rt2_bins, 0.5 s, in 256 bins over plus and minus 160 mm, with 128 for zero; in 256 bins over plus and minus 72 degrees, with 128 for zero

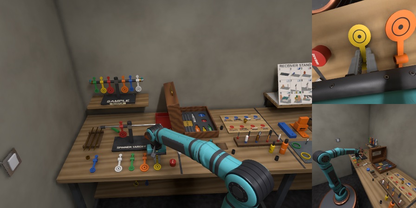R 530 41 15, 0 0 -100, 49 87 0, 12. Base. Camera -215 454 939, 74 -42 -52, -51 -86 -4

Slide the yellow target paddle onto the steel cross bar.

0 142 146 161 125 124 128 255 128 128 128
